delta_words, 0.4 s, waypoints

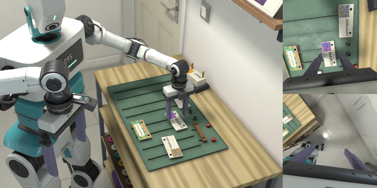R -197 744 693, 0 100 0, -41 0 -91, 128. L 166 1105 1270, 1 100 0, 93 -1 38, 68. Base. Camera 1149, 0 61 79, 100 0 0

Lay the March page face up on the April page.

R right 0 L left 2 down 1 near 5 tipaway 0 B500500500
